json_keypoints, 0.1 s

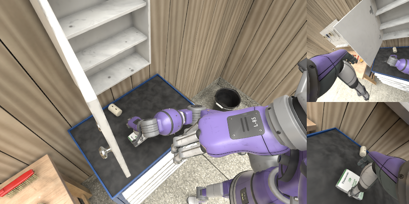R 510 -273 1036, 0 0 -100, 71 -71 0, 86, tips 15 -3 124, 21 98 126, 4 99 125, -12 97 122. L 291 -5 1579, 0 0 -100, -100 0 0, 96, tips 15 12 123, 21 -106 124, 4 -106 125, -13 -107 122. Camera 387 125 1909, 4 -56 -82, -100 -8 0
{"right": {"points": [510.5, -273.0, 1156.5, 472.6, -235.4, 1036.6, 547.6, -310.5, 1036.3], "thumb": [15.3, -2.8, 124.5], "index": [21.0, 97.9, 125.6], "middle": [4.0, 98.7, 125.3], "ring": [-12.4, 97.4, 121.7]}, "left": {"points": [291.1, -5.3, 1698.9, 232.9, -5.4, 1579.0, 348.9, -5.3, 1578.9], "thumb": [15.0, 12.0, 123.1], "index": [21.1, -105.6, 124.2], "middle": [3.9, -106.2, 125.3], "ring": [-12.6, -106.9, 121.5]}}

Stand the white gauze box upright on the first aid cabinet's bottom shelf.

{"right": {"points": [507.5, -272.6, 1127.5, 472.7, -236.1, 1007.4, 544.3, -307.8, 1007.6], "thumb": [15.3, 2.2, 125.5], "index": [21.0, 94.9, 125.6], "middle": [4.0, 96.7, 125.2], "ring": [-12.5, 96.5, 121.7]}, "left": {"points": [291.0, -5.4, 1699.0, 232.9, -5.5, 1579.1, 348.9, -5.4, 1579.0]}}
